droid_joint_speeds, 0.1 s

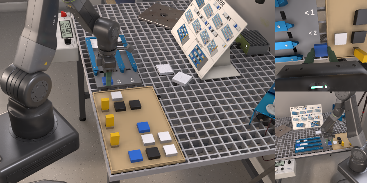R joints -16 30 115 -1 35 43, 403 28 911, 0 -1 -100, -45 -89 1, 39. Torso joints 482. Camera -273 -863 1771, 53 56 -63, 76 -65 6

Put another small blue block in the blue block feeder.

[-0.31, 0.17, -0.20, 0.00, 0.03, 0.31, 1.00, 0.000]
